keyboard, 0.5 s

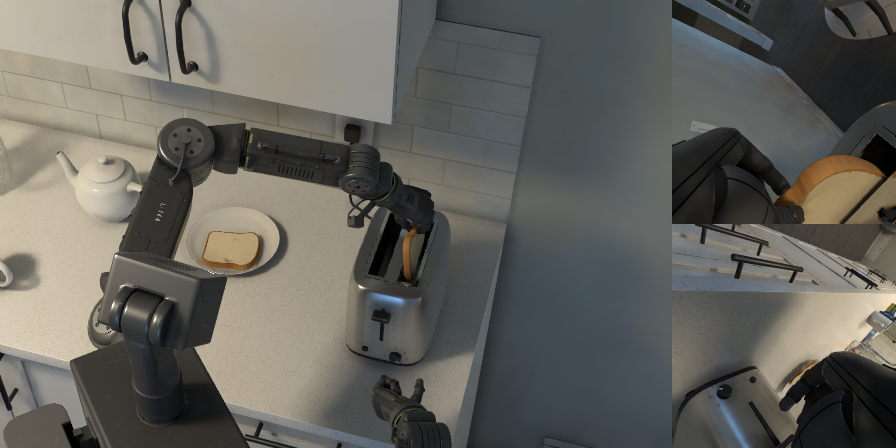R 131 1436 1038, 36 23 90, -87 43 24, 25, tips 12 13 105, 13 65 105, 6 37 62, -9 34 56, -18 33 50. L 155 1323 1304, 8 93 35, -97 -1 24, 0, tips 13 -32 104, 14 -46 105, 5 -37 59, -8 -35 52, -18 -34 47. Camera 2490, 1 71 71, 100 -1 0

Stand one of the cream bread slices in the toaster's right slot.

L> d2 f28 w4 k4 j1
